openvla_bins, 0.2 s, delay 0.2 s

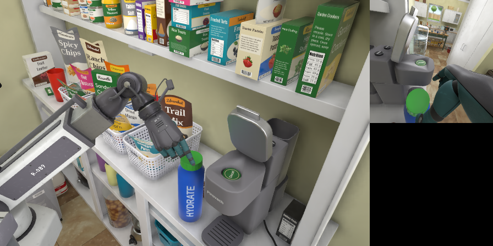R 0 79 720, 41 66 63, 39 50 -77, 56, tips 15 -4 122, 15 98 120, 6 36 86, -8 31 78, -18 32 70. Camera 753, 1 -84 -55

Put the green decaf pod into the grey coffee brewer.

133 137 141 128 126 131 153 128 128 128 128 128 128 128 128 128 128 128 128 128 128 128
